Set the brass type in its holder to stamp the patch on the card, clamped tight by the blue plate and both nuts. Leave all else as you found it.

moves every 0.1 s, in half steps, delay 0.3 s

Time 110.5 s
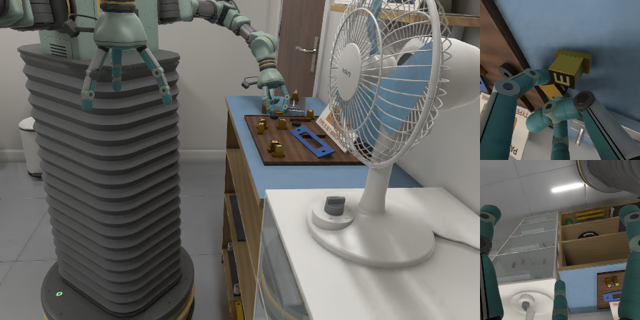C524 R449548425500600500555500584142t500418647i571541647m429541647e392504387 L537595570522586454464551578032t500471603i519490649m481490648e482520649

Li482505492m518502492
Li481504492m518501492
Li480503492m519500492
hold
hold
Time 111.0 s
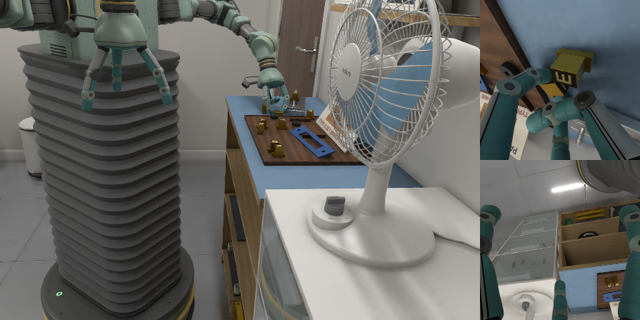C524 R449548425500600500555500584142t500418647i571541647m429541647e392504387 L537595570522586454463551578031t500471602i519491649m482491649e482520649

L495482507e491508503
L492460515e474512512
L486434526
L480422537502500500500
L470424550506496511500
L467436558510492526500
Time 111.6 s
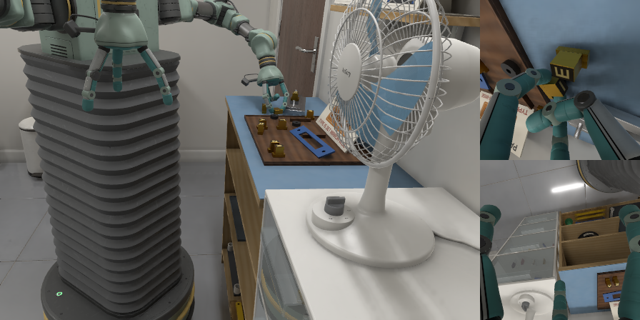C524 R450548425500600500555500584142t500418647i571541647m429541647e392504387 L536592572521587455463550578032t500471602i519490649m481489649e480521650

L468458550518486541500
L476480539523482550500
L482494528528478555500
L484498524532478555500
L485498522534478554500
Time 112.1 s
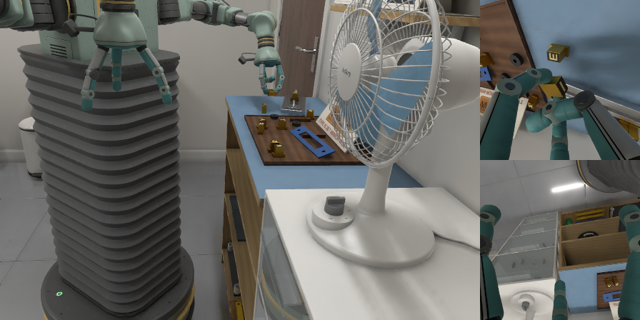C524 R449548425500600500555500584142t500418647i571541647m429541647e392504387 L530579583510592462452538579032t500471602i519491649m482489649e472521653

L483500522535478552500
L483500522537478550500
L482502524539478550500
L483500522541478549500
L483502522544478547500
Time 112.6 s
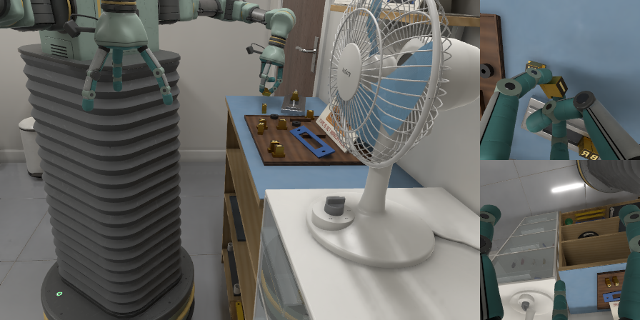C524 R450548425500600500555500584142t500418647i571541647m429541647e392504387 L526580589476596483432495573032t500471602i519491649m482488649e487516647

L481502521544480545500
L480502523546482545500e563502445
L480502523548484544500e561500442
L482502524548484542500e558502440
L482504524549486538500e556502440
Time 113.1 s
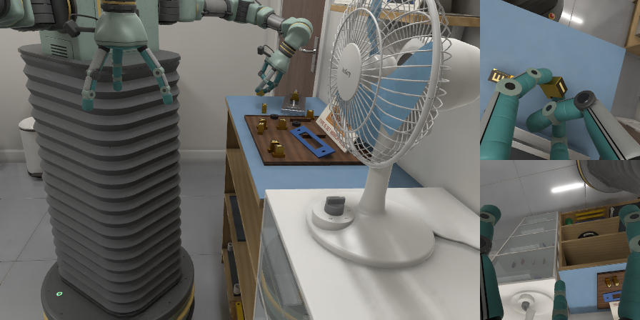C524 R450548425500600500555500584142t500418647i571541647m429541647e392504387 L522580594444583505431450553032t500471602i519491649m482488649e500516636

L483506522545488535500e549506441
L485518516536492528500
L488532510525496520500
L493540507
L495536503506500503500
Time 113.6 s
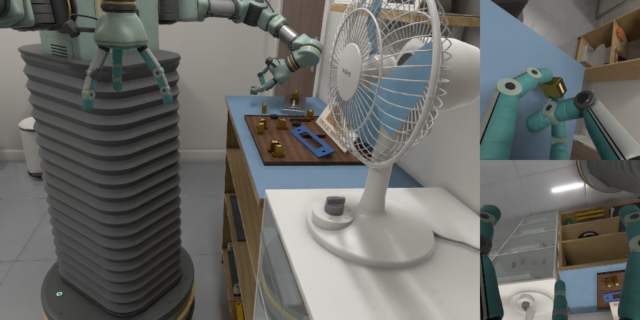C524 R450548425500600500555500584142t500418647i571541647m429541647e392504387 L518581600421557523447418523032t500471602i519492649m482486649e511516625

L496522499
L496510499
hold
hold
hold
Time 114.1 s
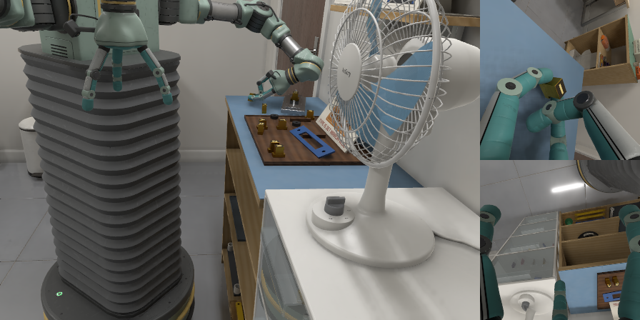C524 R450548425500600500555500584142t500418647i571541647m429541647e392504387 L517588601417550526452413515032t500471602i519493649m483485649e516520619

L496496497505500495500
L496496497510500489500
L494496497513500484500
L494496497513500484500
L494496497513500484500
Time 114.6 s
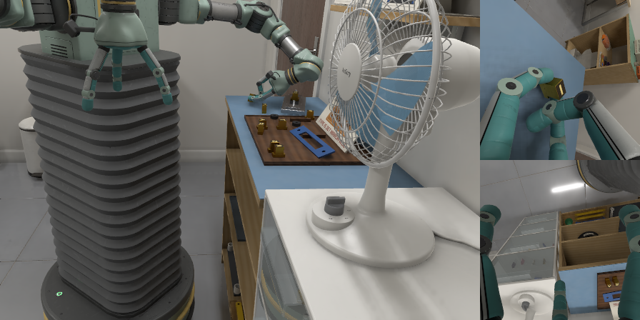C524 R450548425500600500555500584142t500418647i571541647m429541647e392504387 L517589601418551527451414514032t500471603i519493649m483485649e516521619

L494498497513500484500
L494502497510500487500
L496508499
L496506499
hold
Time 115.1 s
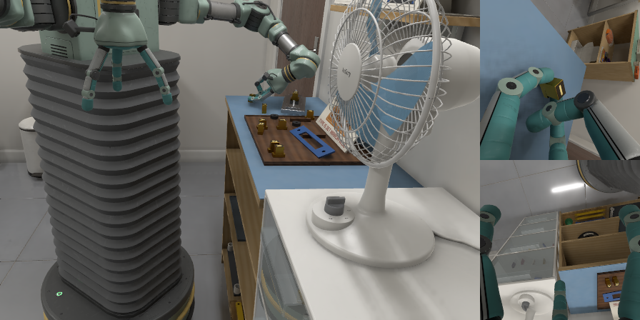C524 R449548425500600500555500584142t500418647i571541647m429541647e392504387 L516589601424557532442419507032t500471602i519494649m483484649e514520621

hold
hold
Li510494500m494497500
L498498500i508495499m491495500
Li508496498m490494500
Li505497500m495499500
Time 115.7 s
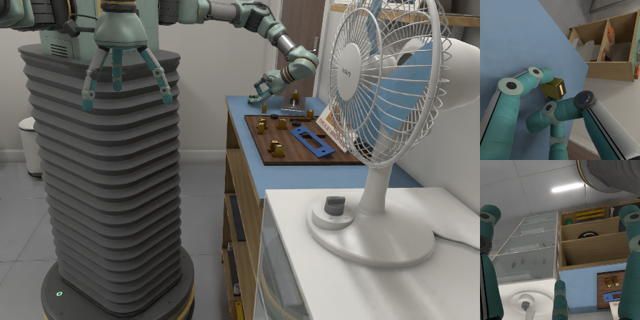C524 R450548425500600500555500584142t500418647i571541647m429541647e392504387 L516590601426558533439421505032t500471602i519494649m483485649e514521622

Li501497500m499503499
Li499497500m501505499
Li498498499m501504498
hold
hold
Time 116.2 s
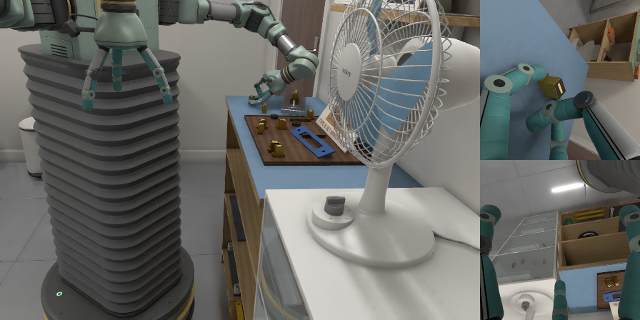C524 R450548425500600500555500584142t500418647i571541647m429541647e392504387 L516590601426558533440421505044t500471602i527488648m475481648e514521622

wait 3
L513478494
L526462486496502499500
L533452483474520500500
L524458487445542504500
L509472495418568506500
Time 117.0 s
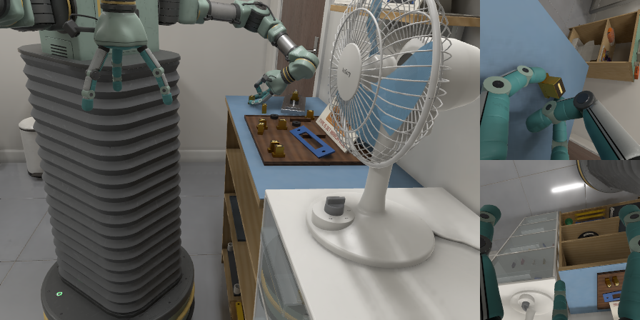C524 R449548425500600500555500584142t500418647i571541647m429541647e392504387 L516590601426558533440420505041t500471602i525486647m476485647e514520621

L496484501406582506500
L489492504404592504500
L489496504407598502500
L489496504413604501500
L490496502417608500500
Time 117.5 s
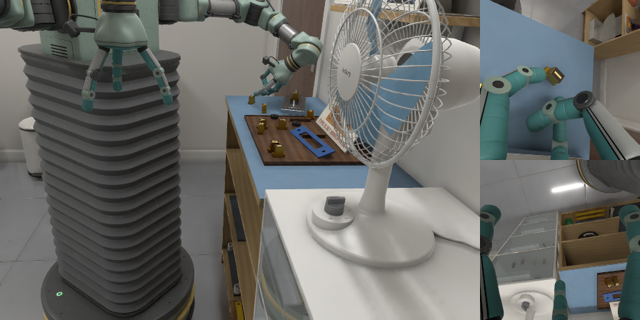C524 R450548425500600500555500584142t500418647i571541647m429541647e392504387 L522583598435569530452431554041t500471603i525486647m476485647e511515625

L490496502422612496500
L489496504428616495500
L489496504434620492500
L489496506439622489500
L489498504445624486500
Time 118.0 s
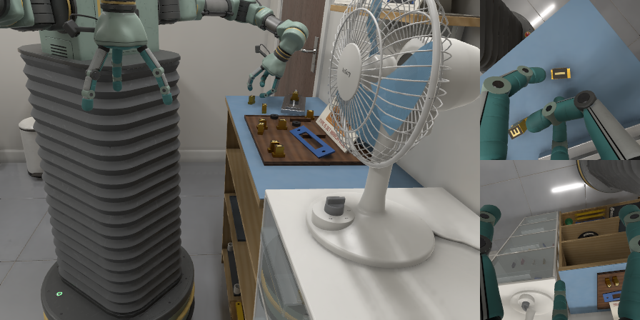C524 R450548425500600500555500584142t500418647i571541647m429541647e392504387 L520583599454586521517485597041t500471602i525486647m476485647e500515636

L489498506452626483500e434516539
L487498504459628480500e434520537
L489496504465624479500
L489498504473612478500
L491498505481596479500
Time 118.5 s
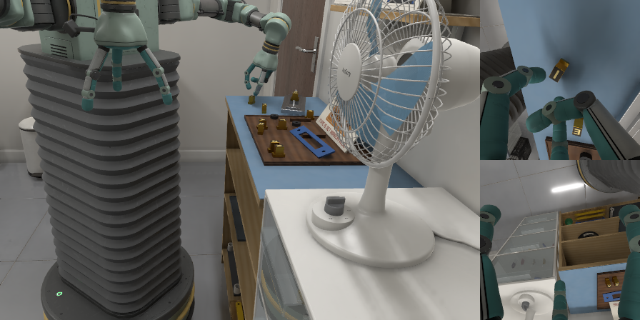C524 R449548425500600500555500584142t500418647i571541647m429541647e392504387 L519584600477597511588516545041t500471602i525486647m476485647e487517646

L491498503488572484500
L494496501494550489500
L496496499497526493500
hold
L498498500
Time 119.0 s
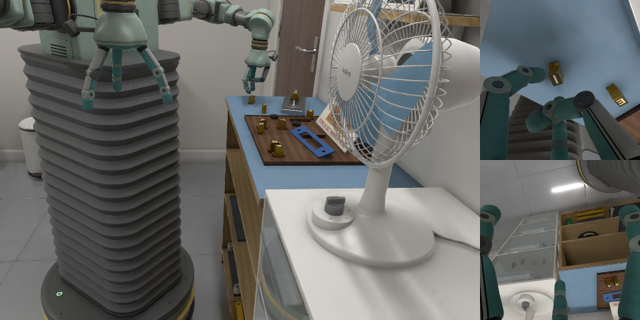C524 R449548425500600500555500584142t500418647i571541647m429541647e392504387 L518584601497600501594503466041t500471602i525486647m476485647e474519653

L498498500500500500500
hold
Lt500504510i506496500m493497500
Lt500516526
Lt500517527
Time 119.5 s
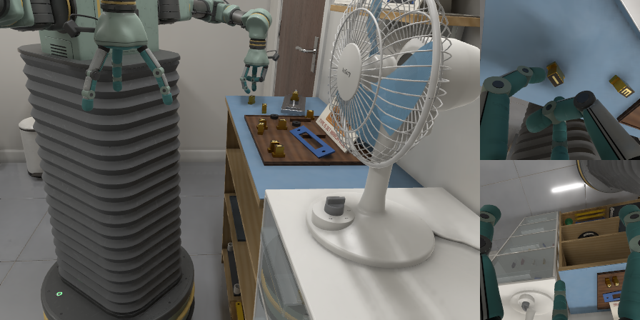C524 R450548425500600500555500584142t500418647i571541647m429541647e392504387 L518584600500600500589500455041t500471602i525486647m476485647e472519654

Lt500516518
Lt500517512
Lt500517510
Lt500516507
Lt500511502
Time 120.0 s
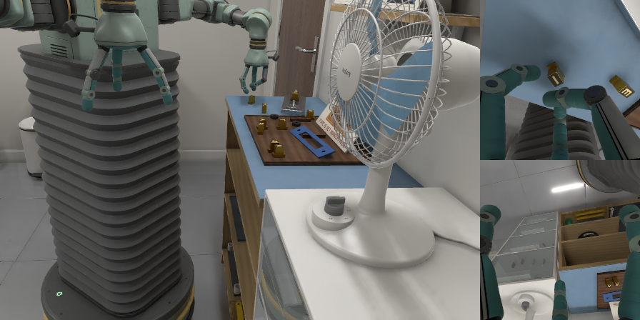C524 R450548425500600500555500584142t500418647i571541647m429541647e392504387 L518584600500600500589500455039t500488630i531482647m469483647e472519653

Lt500511502
Lt500511501
Lt500512501
Lt500522506
Lt500519506
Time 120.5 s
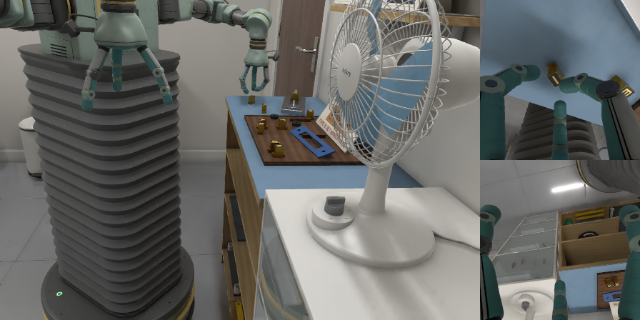C524 R449548425500600500555500584142t500418647i571541647m429541647e392504387 L518584600500600500590500455038t500509640i531482647m469482647e472519653

hold
Lt500491501i494503500m506503500
Lt500490503
Lt500489502
Lt500486500
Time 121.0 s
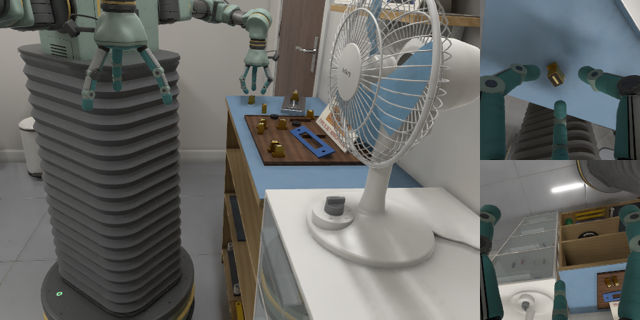C524 R449548425500600500555500584142t500418647i571541647m429541647e392504387 L518584600500600500590500455055t500535646i531482647m469482647e472519653

Lt500487498i499501500
hold
hold
hold
hold
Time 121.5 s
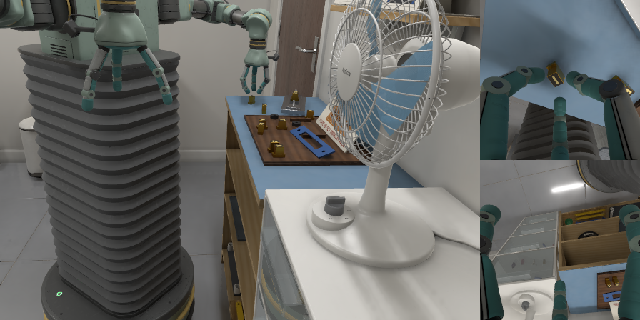C524 R449548425500600500555500584142t500418647i571541647m429541647e392504387 L518584600500600500590500455033t500515648i525485647m475485647e472519653

hold
L496516497e507506497
L497534495e511512494
L499544496
L498538498
L498524500
hold
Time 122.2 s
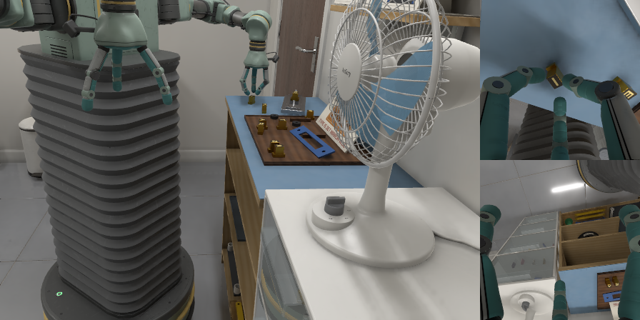C524 R449548425500600500555500584142t500418647i571541647m429541647e392504387 L518587600500600500590500455031t500512647i525486647m475485647e472520653

hold
hold
Lt500492498i492505500m509505500
L498498500i491505501m508505501
Li491505500m509505500
Li493504499m507504499
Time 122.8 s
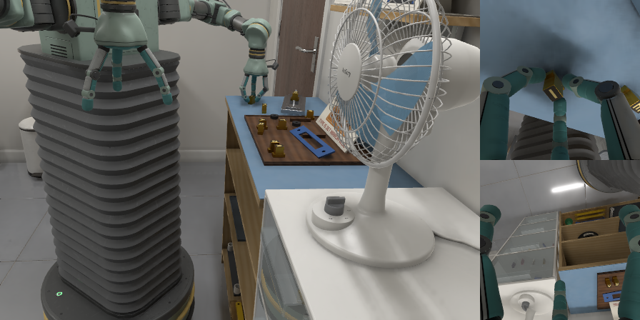C524 R449548425500600500555500584142t500418647i571541647m429541647e392504387 L518592600500600500590500455031t500512647i525486647m475485647e473521653

Lt500498499i491505498m508505498
Lt500497498i488506497m512506497
Lt500496497i487505496m513506496
Li485505495m515506495
Li482505492m517506492
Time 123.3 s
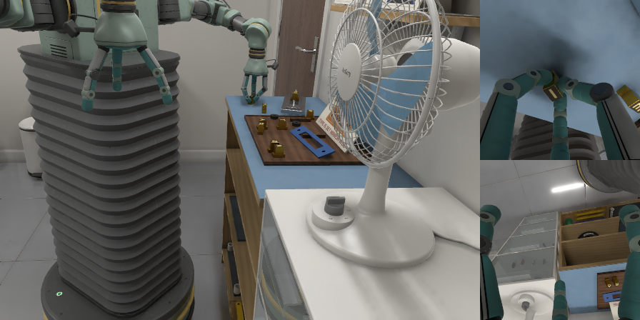C524 R449548425500600500555500584142t500418647i571541647m429541647e392504387 L518592600500600500590500455015t500505645i518491648m482490648e473521653

Lt500495498i481504491m518506491
hold
hold
L498476500
L502454500500504500500
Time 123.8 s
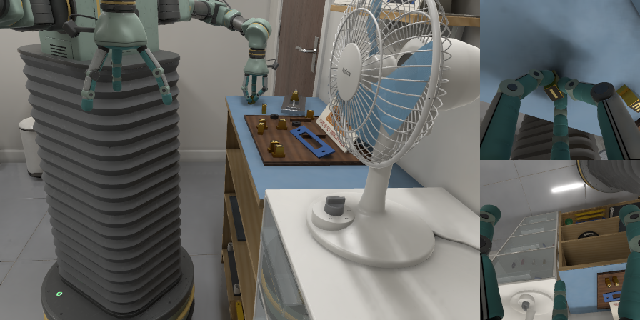C524 R449548425500600500555500584142t500418647i571541647m429541647e392504387 L518592600500600500590500455012t500505645i516492648m483492648e473521653

L524436500501526496500
L553436500501554494500
L585452499503586490500
L607468498506608489500
L619482500508618487500
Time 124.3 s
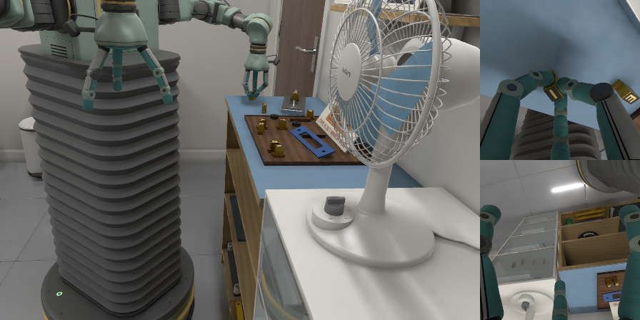C524 R450548425500600500555500584142t500418647i571541647m429541647e392504387 L519586600500600500588500452012t500505645i516492648m483492648e473520653

L619486500508618487500
L605488500510604487500
L587488501510588489500
L561490499509566491500
L540492500505546493500
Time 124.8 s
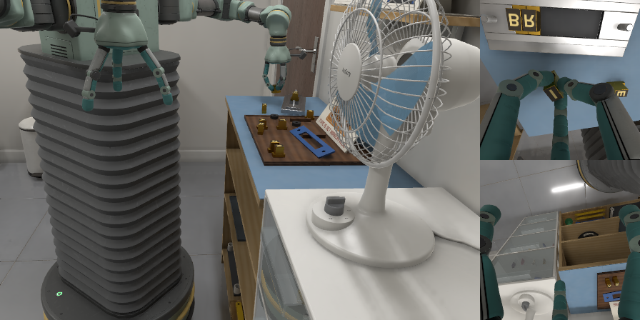C524 R450548425500600500555500584142t500418647i571541647m429541647e392504387 L539580600507600500540498408012t500505645i516492648m483492648e485515647

L520494499503526496500
hold
hold
hold
L498500498500496498500
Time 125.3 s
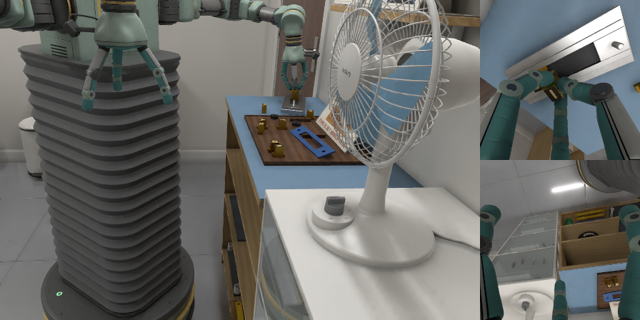C524 R450548425500600500555500584142t500418647i571541647m429541647e392504387 L556579600514599500484502401012t500505645i516492648m483492648e492515643

L498504498
L498512498
L496518499500498500500
L496522499
L496524499
L498520500
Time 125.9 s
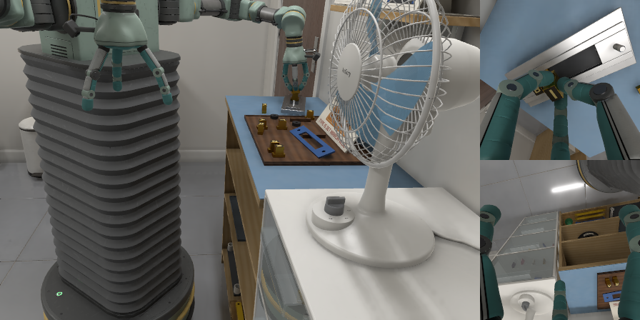C524 R450548425500600500555500584142t500418647i571541647m429541647e392504387 L556580599514599500485502401012t500505645i516492648m483492648e492515643

L498516500
L498510500
L496506499
hold
L494498499
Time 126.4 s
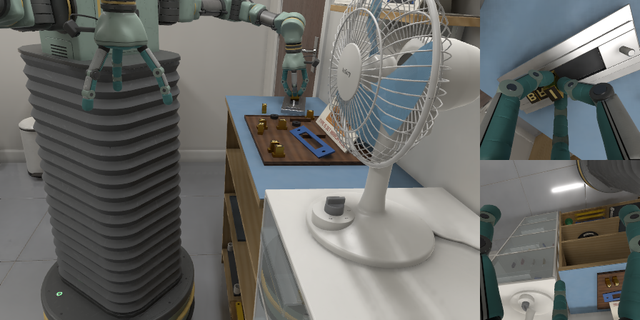C524 R450548425500600500555500584142t500418647i571541647m429541647e392504387 L556585600514599500485502401012t500505645i516492648m483492648e493515642

L494498499502500502500
L496498499501500506500
L500498500502500512500
L502500498502500516500
L504502501504500517500
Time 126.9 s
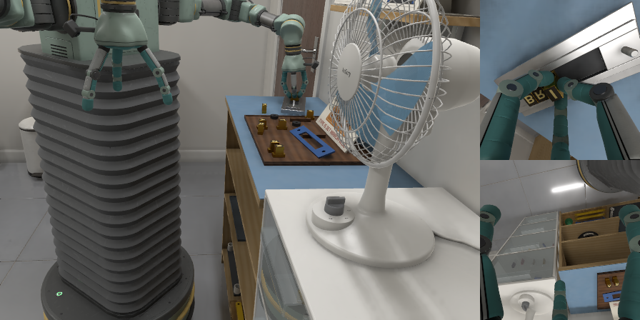C524 R450548425500600500555500584142t500418647i571541647m429541647e392504387 L556587600514599500485502401012t500505645i516492648m483492648e493515642

L504502501504500515500
L502502502502500510500
L502500502501500506500
hold
hold
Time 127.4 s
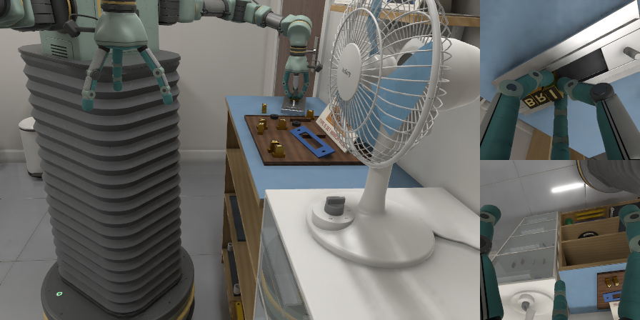C524 R450548425500600500555500584142t500418647i571541647m429541647e392504387 L557588600503600502485503401012t500505645i516492648m483492648e498516639

hold
hold
hold
Lt500511502i509495500m491495500
Lt500516503i507496499m492495499
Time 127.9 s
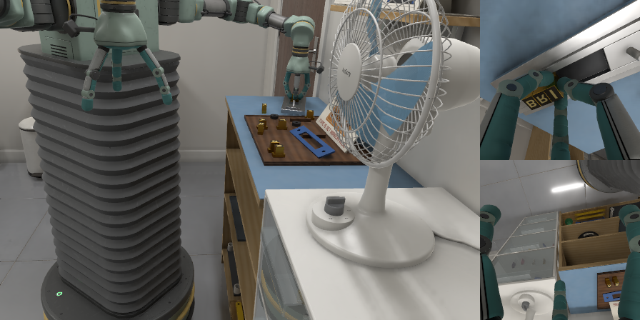C524 R449548425500600500555500584142t500418647i571541647m429541647e392504387 L557588600500600503485503401012t500505645i516492648m483492648e499516638

Lt500516503i507496499
Lt500503501i508495500m494496500
Lt500495499i504497500m498498500
Lt500493499i502499500m500499500
Lt500495499
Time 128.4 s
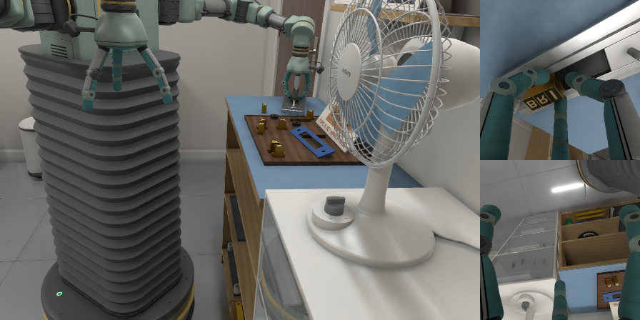C524 R450548425500600500555500584142t500418647i571541647m429541647e392504387 L557588600501600503485503401031t500519648i521488647m477488647e499516637

Li499500500
hold
hold
L496472499
L495450493
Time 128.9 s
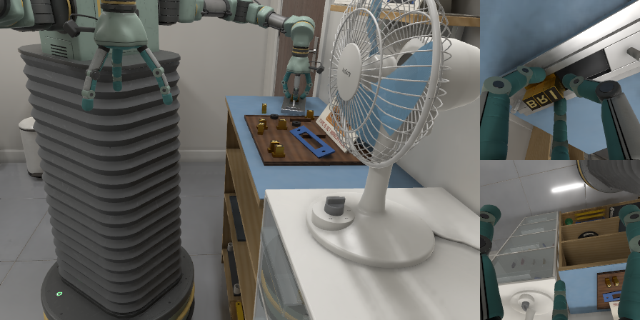C524 R450548425500600500555500584142t500418647i571541647m429541647e392504387 L557588600501600503485503401031t500512647i525486647m475486647e499516638

L488440458500498500500
L480452416500494500500
L474472373500492500500
L470488352500492500500
L467498343500490500500
L465502343498490500500
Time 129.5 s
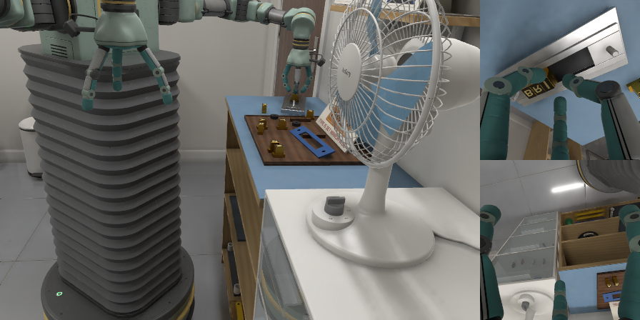C524 R449548425500600500555500584142t500418647i571541647m429541647e392504387 L556581597501600503485503401030t500512646i525486647m475486647e500515637

L467502343498490500500
L467502343498490500500e572504394
L467502343498490502500
L467500343498490500500
L467500343498490500500
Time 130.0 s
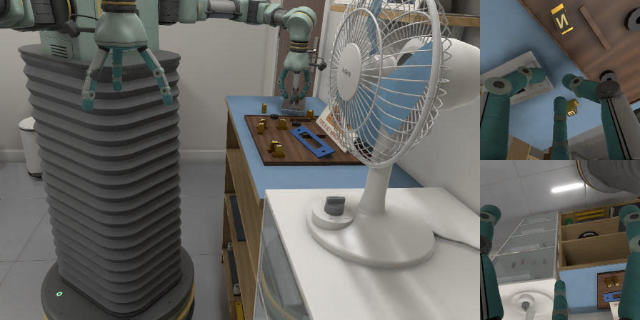C524 R450548425500600500555500584142t500418647i571541647m429541647e392504387 L550580562501600502493502400030t500512646i524486647m475486647e514516622

L467500343498490500500
L467502343498490500500
L467502343498490500500
L465502343498490500500
L466500345498490500500
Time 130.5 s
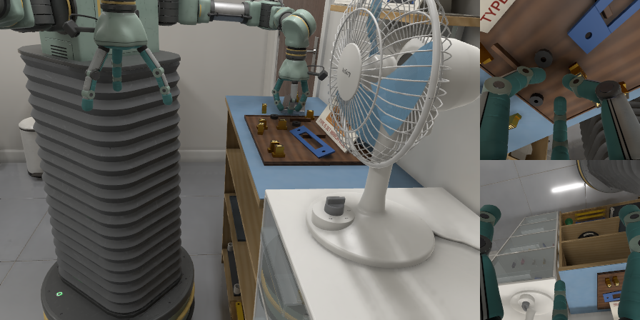C524 R450548425500600500555500584142t500418647i571541647m429541647e392504387 L543580528500600502501502400030t500512646i524486647m475486647e527518596

L466500347498492500500
L470500352498492500500
L471500368498492500500
L476500389
L482500420498494500500
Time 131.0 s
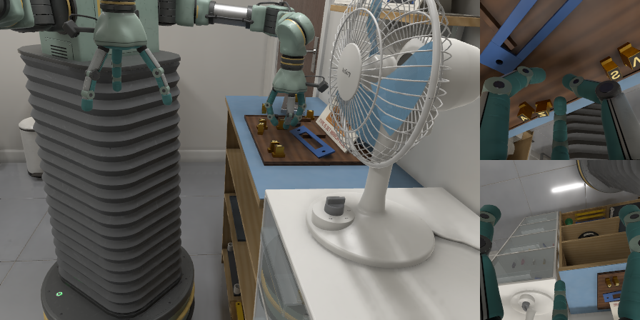C524 R449548425500600500555500584142t500418647i571541647m429541647e392504387 L536581494500600501508501400030t500512646i524486647m475486647e531520564

L488500446
L494498473
hold
hold
hold
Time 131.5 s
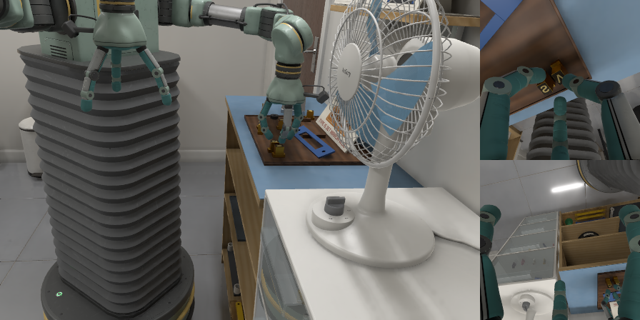C524 R449548425500600500555500584142t500418647i571541647m429541647e392504387 L531582471500600501513501401030t500512646i524486647m475486647e527520541

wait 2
L499498506
L501498506
L501498506
hold
L499498504
